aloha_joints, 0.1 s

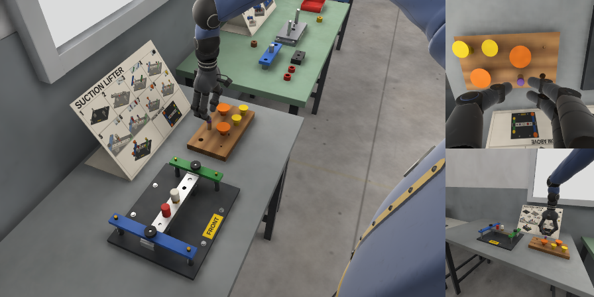R joints 109 36 -126 99 -63 11 55, 796 -248 105, 0 1 -100, -11 99 1, 28, tips 0 -26 177, 15 24 178, -15 25 178. Torso joints 755. Base. Camera 180 466 856, 43 -56 -71, -79 -61 0
[1.907, 0.620, -2.202, 1.735, -1.096, 0.195, 0.965, 0.19, 0.000, -0.026, 0.177, 0.015, 0.024, 0.178, -0.015, 0.025, 0.178, 0.755, 0.000, 0.000, 0.000]

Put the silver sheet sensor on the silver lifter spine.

[1.889, 0.619, -2.203, 1.732, -1.087, 0.181, 0.964, 0.14, 0.000, -0.023, 0.176, 0.015, 0.021, 0.178, -0.015, 0.021, 0.178, 0.755, 0.000, 0.000, 0.000]
